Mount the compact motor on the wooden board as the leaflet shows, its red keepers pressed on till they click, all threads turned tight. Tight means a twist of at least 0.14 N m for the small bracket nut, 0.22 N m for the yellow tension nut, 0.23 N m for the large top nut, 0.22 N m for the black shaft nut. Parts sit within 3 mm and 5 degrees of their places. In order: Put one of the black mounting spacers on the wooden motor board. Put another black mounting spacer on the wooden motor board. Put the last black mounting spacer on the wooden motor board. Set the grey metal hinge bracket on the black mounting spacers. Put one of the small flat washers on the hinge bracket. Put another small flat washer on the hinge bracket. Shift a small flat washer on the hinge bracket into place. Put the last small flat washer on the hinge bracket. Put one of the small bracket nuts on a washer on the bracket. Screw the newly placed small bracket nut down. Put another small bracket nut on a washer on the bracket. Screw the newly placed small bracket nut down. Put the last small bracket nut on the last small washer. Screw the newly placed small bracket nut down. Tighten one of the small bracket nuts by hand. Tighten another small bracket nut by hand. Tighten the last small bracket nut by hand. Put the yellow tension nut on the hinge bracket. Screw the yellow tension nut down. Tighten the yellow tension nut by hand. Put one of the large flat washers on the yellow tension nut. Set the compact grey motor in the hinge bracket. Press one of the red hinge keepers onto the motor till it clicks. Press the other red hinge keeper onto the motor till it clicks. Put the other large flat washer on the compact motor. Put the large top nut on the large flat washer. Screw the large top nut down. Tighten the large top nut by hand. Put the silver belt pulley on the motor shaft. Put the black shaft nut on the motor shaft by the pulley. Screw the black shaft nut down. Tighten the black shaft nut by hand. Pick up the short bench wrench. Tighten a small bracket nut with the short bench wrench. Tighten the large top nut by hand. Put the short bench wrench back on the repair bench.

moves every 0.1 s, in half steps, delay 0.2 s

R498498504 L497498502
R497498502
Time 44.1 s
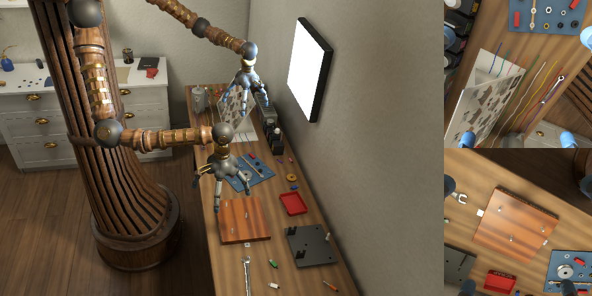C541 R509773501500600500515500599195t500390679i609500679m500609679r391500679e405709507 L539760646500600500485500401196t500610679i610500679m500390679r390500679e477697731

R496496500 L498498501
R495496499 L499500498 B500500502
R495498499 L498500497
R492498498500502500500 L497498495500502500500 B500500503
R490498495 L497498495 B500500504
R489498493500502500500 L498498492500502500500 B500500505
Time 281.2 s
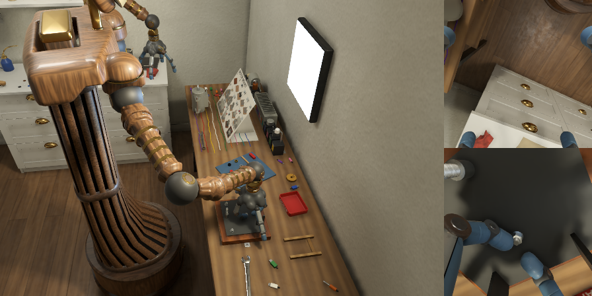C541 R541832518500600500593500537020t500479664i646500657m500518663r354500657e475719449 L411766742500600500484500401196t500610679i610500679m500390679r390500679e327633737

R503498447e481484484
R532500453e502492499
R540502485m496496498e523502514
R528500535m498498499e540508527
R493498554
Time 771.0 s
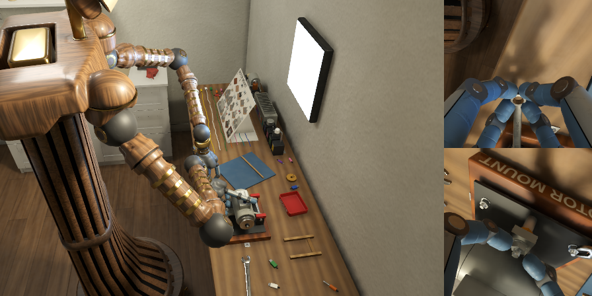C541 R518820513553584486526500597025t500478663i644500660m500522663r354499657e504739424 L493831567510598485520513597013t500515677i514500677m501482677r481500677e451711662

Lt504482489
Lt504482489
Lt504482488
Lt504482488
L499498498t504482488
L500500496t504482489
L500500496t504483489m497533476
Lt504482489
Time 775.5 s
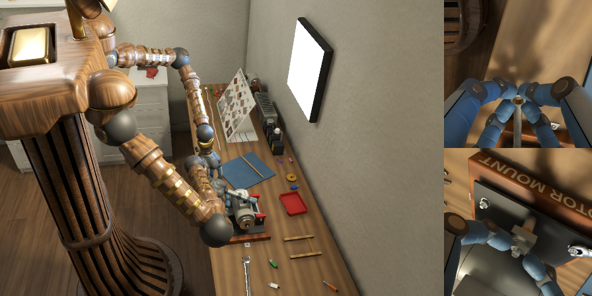C541 R518820513553584486526500597025t500478663i644500660m500522663r354499657e504739424 L497831567509598484527513595013t500514677i514500677m501481677r481500677e453709660

L518498510500514500500t504482489i478496486
L519498507500512500500t504482489
L516498507499510498500t504482489
L513498506499510498500t504482489
L509498504500508500500t504482489
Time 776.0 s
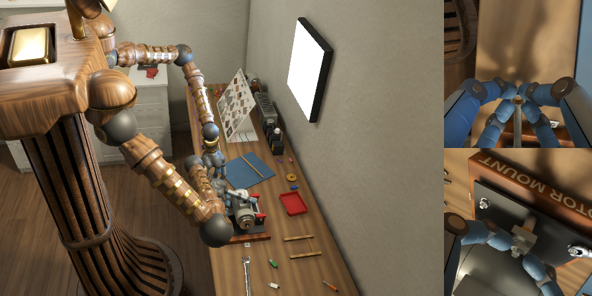C541 R518820513553584486526500597025t500478663i644500660m500522663r354499657e504739424 L501831569507598483539513591014t500514677i514500678m501481677r481500677e458704659

L507498503t504482489
Lt504482489
Lt504482489
Lt504482488m498534476
Lt504482488
L497498499t504482488
L496498498499496498500t504483489
L493498497499494498500t504483489
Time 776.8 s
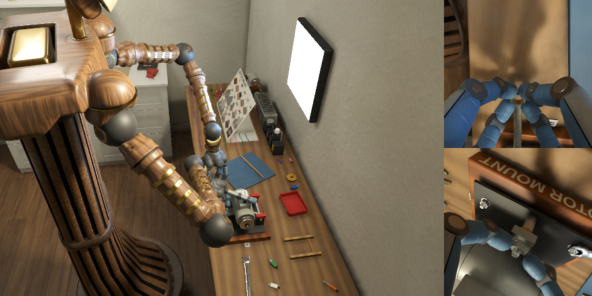C541 R518820513553584486526500597025t500478663i644500660m500522663r354499657e504739424 L503831570506598483543513589013t500514677i514500677m501481678r481500677e459702658

L492498498500494500500t504482488
Lt504482488
Lt504483488
L495500503t504483488
L491500508t504483489
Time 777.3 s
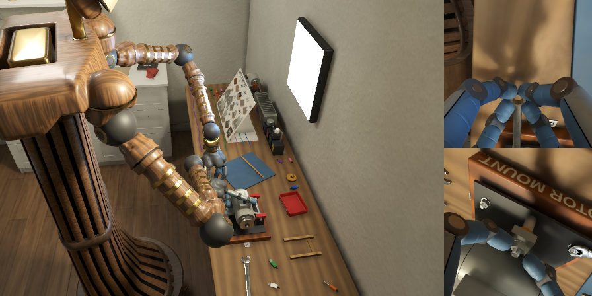C541 R518820513553584486526500597025t500478663i644500660m500522663r354499657e504739424 L502831570507598483539513591013t500514677i514500677m501481678r481500677e458703659

L488498512t504483489r529499480
L489498513t504483489
L488498512t504483489
L489496509t504483489
L491490508t504483489
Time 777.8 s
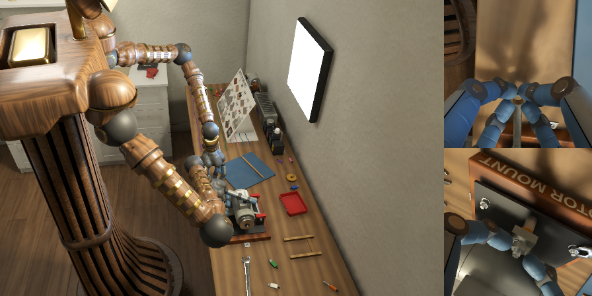C541 R518820513553584486526500597025t500478663i644500660m500522663r354499657e504739424 L500831572507598483539513591013t500514677i514500677m501481678r481500677e456703661

L492480510t504483489
L488472512t504483489
L485468514t504483489e495470515
L487470513t504483489
L490474511t504483489
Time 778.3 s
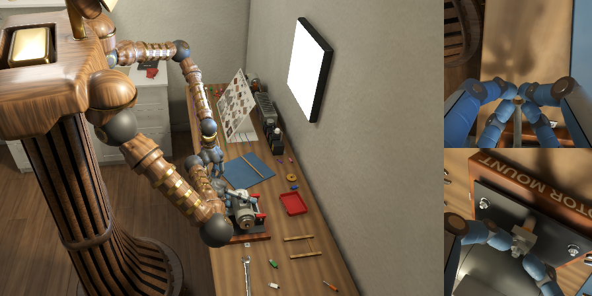C541 R518820513553584486526500597025t500478663i644500660m500522663r354499657e504739424 L497826575507598483539513591013t500514677i514500677m501481678r481500677e454698665

L494484506t504483489
L497494502t504483489r529498480
Lt504483489
Lt504483489
R497496499 Lt504483489
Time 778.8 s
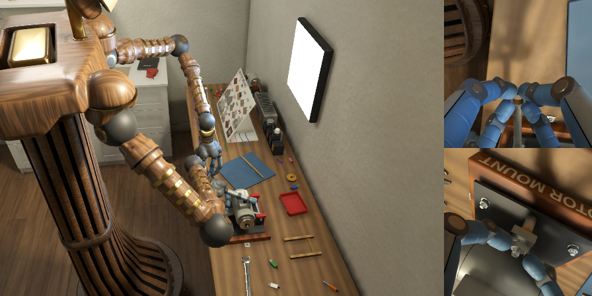C541 R518820513553584486526500597025t500478663i644500660m500522663r354499657e504739424 L496822577507598483539513591013t500514677i514500677m501481678r481500677e452695666

R495486499 L498498504500494500500t504483489
R491474496 L496496509500488500500t504483489
R490466495 L493494516500480500500t504483489
R489462490 L492494521500472500500t504483489
R496460479501500506500 L491494527499468498500t504483489
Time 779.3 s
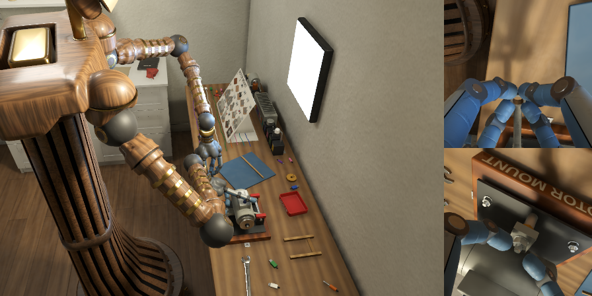C541 R517817512553584486526500597025t500478663i644500660m500522663r354499657e504738424 L496822578507598483535513593013t500514677i514500677m501481678r481500677e451696667

R503456466503500512500e502460450 L491492527499464498500t504483489
R505450450506500517500 L491492527500462500500t504483489m498534475
R507442442506500522500 L492492526500464500500t504483489
R508438437506500522500 L492492526500464500500t504483489
R508438437506500522500 L491492527502462499500t504483489r529500480
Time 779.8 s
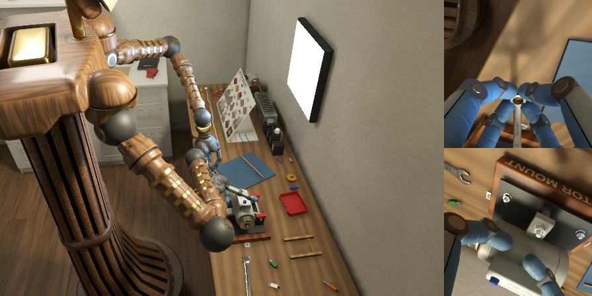C541 R516804504544589489525500597025t500478663i644500660m500522663r354499657e503727407 L494820586513598487501513599013t500514677i514500677m501481678r481500677e438701674

R508440439505500520500 L491492527502462499500t504483489r528501481
R506444445504500519500 L491494527500464500500t504483489
R505458457502502515500 L492494529500464500500t504483489m500534475e468514510
R502472473502502511500 L492492529500464500500t504483489
R501486486501500506500 L492494529500464500500t504483489
